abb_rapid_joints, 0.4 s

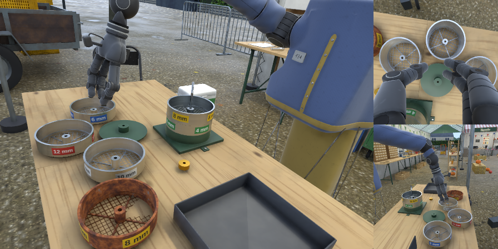R joints 120 21 -122 88 -61 13 -123, 941 -87 164, 30 4 -95, 18 -98 2, 35, tips 0 -30 177, 15 29 178, -15 28 178. Torso joints 509. Camera 1049 622 445, -45 -76 -46, -88 46 9
MoveAbsJ [120.1,21.0,-121.8,88.1,-61.1,12.9,-123.0], vmax, fine, tool0;
g_MoveTo 35.5;
Set_thumb [0.0,-29.7,176.9];
Set_index [15.2,28.5,177.7];
Set_middle [-15.2,28.1,178.0];
Set_torso [509.0];

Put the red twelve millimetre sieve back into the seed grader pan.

MoveAbsJ [114.0,18.7,-123.4,76.6,-56.6,11.5,-127.1], vmax, fine, tool0;
g_MoveTo 35.4;
Set_thumb [0.0,-28.8,176.1];
Set_index [15.2,28.4,177.8];
Set_middle [-15.2,28.5,178.2];
